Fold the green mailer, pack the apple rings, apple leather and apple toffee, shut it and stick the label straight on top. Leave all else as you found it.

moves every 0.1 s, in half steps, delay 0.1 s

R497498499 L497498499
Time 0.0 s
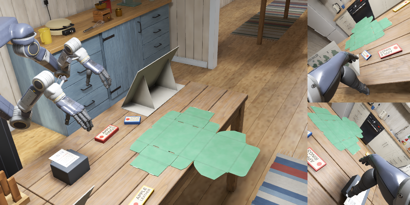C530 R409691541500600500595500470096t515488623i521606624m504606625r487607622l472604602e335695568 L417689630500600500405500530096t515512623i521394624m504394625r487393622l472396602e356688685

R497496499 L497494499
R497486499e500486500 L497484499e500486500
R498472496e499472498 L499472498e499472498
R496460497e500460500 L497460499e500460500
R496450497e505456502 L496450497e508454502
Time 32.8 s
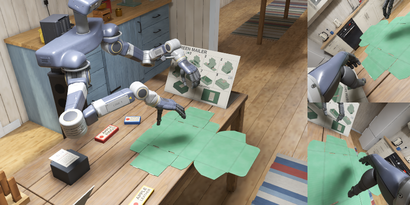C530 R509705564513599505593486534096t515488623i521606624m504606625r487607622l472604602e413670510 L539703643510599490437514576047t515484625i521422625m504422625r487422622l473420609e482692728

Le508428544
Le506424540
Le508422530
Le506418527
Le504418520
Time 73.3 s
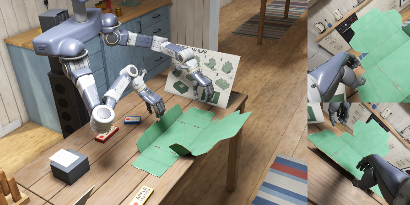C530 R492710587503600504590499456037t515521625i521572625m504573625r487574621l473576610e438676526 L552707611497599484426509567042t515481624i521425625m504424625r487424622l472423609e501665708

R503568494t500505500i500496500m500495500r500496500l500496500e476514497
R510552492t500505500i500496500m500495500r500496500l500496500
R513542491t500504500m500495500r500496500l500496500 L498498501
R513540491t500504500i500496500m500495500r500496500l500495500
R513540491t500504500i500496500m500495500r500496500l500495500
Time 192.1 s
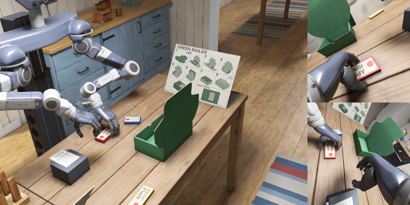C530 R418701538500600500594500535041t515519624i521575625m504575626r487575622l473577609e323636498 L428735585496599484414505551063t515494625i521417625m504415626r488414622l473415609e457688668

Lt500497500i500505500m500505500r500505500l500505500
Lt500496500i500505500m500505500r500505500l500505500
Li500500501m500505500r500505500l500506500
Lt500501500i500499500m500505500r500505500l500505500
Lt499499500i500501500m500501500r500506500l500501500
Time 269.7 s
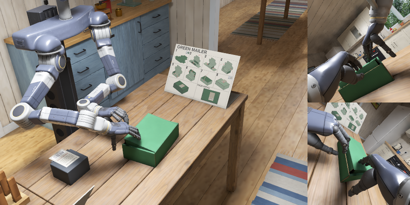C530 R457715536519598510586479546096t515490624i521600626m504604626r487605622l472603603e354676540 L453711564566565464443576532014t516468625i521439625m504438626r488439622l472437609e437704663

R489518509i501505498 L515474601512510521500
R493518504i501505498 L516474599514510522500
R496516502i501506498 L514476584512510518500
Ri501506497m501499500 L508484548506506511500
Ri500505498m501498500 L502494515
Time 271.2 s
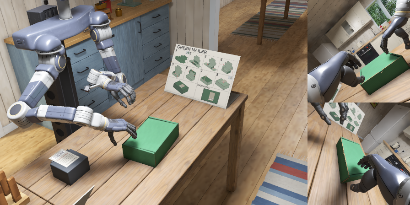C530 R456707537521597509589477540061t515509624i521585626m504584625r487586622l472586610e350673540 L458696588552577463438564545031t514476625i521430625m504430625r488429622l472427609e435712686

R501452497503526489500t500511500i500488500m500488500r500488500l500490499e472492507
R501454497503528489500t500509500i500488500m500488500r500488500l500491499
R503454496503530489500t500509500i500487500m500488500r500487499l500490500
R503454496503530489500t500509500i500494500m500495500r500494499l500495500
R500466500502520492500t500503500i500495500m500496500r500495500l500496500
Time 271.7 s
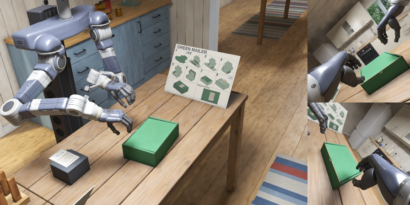C530 R457695535532594505593467515028t515525625i521567626m504567625r487568621l472569609e343671542 L458696588552577462438564545031t514476625i521430625m504430625r488429622l472427609e436712686

Rt500504500r500497500
R499496503t501505499i500495499m500497499
Rt500501500i500499500m500499500
Rt500501500
hold
R499500503
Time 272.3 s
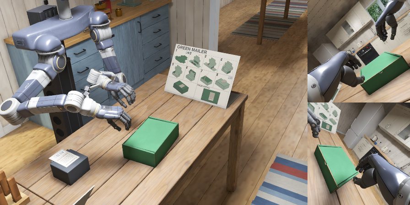C530 R457693535534594504593466512021t515529624i521564626m504565625r487565621l472567609e342671542 L458696588552577462438564545031t514476625i521430625m504430625r488429622l472427609e436712686

R498502501
hold
hold
hold
B499499500
B496494501
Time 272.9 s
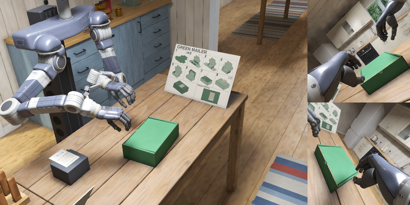C530 R457694535534594504593466512021t515529624i521564626m504565625r487565621l472567609e342671543 L458696588552577462438564545031t514476625i521430625m504430625r488429622l472427609e435712686

B491487501
R496498500 B485478502
L493498499 B479470502
B474462503
B470456503
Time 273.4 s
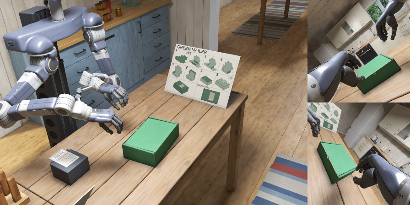C530 R444693528534594504593466512021t515529624i521564626m504565625r487565621l472567609e329671534 L445696581552577463438564545031t514476625i521430625m504430625r488429622l472427609e421712678

B467452503
B464449504
B463446504
B462445504
B462445504
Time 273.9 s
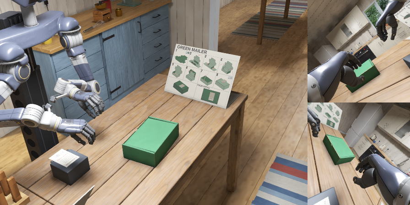C530 R416693511534594505593466514021t515529624i521564626m504565625r487565621l472567609e301671516 L416696564553577464437564544031t514476625i521430625m504430625r488429622l472427609e391712661

B463447504
B466450504
B469455503
B473460503
B477467503
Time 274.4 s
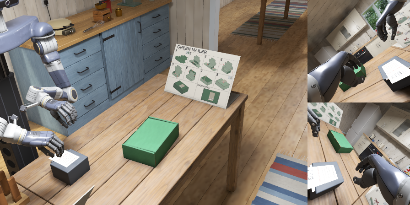C530 R391693495534594505593466515021t515529624i521564626m504565625r487565621l472567609e276671498 L390696548553577464437564543031t514476625i521430625m504430625r488429622l472427609e364712645

B482474502
B488482501
B494491501
hold
hold
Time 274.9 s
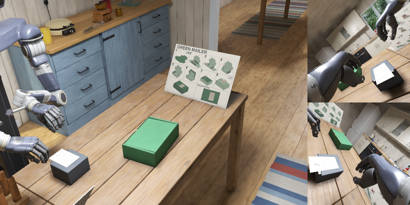C530 R383693490534594506593466516021t515529624i521564626m504565625r487565621l472567609e268671492 L382696543554577465436564543031t514476625i521430625m504430625r488429622l472427609e355713640

hold
hold
hold
hold
hold
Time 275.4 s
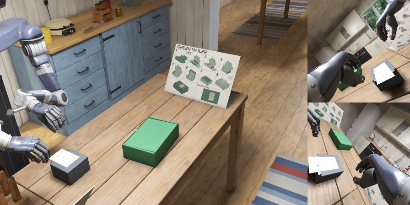C530 R383693490534594505593466515021t515529624i521564626m504565625r487565621l472567609e268671493 L382696543554577465436564543031t514476625i521430625m504430625r488429622l472427609e355712640

hold
R499498503
Le519494497
Le540488494
L498498501e550484491
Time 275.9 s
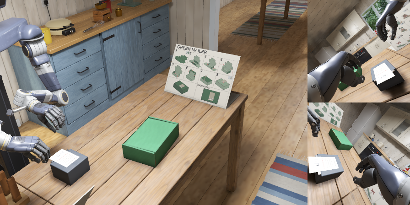C530 R383693490534594505593466516021t515529624i521564626m504565625r487565621l472567609e268671492 L382696543554577465436564543031t514476625i521430625m504430625r488429622l472427609e359711639

Le553480489
Le556474490
Le559468488
Le562464484
L499500503e559462483
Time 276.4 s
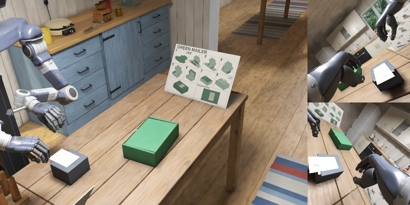C530 R383693490534594505593466516021t515529624i521564626m504565625r487565621l472567609e268671493 L382696543554577464437564543031t514476625i521430625m504430625r488429622l472427609e375704636

Le537474489
L499498503
hold
hold
L487520498487494493500
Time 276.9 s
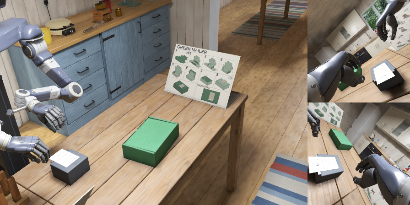C530 R383693490534594505593466516021t515529624i521564626m504565625r487565621l472567609e268671493 L382696543553577465436564543031t514476625i521430625m504430625r488429622l472427609e379701634

L477544492473488488500
L471552489467486486500
L469552490467486486500e472512483
L469552490469488485500
L473550488469488485500
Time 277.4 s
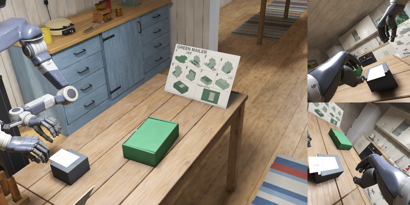C530 R383693490534594505593466516021t515529624i521564626m504565625r487565621l472567609e268671493 L375709539567557453442580515031t514476625i521430625m504430625r488429622l472427609e371705632

L473552488467486486500
L474548489470488487500
L484528495482492492500
L496508500e486502492
L499500503498500501500
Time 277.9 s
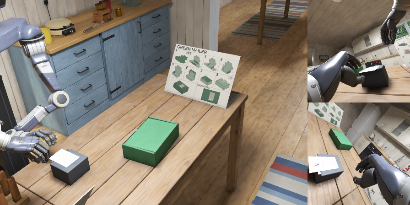C530 R383693490534594505593466516021t515529624i521564626m504565625r487565621l472567609e268671492 L371717537576541449449586493031t514476625i521430625m504430625r488429622l472427609e363705624

hold
hold
L516506491
L533512482
L537510480
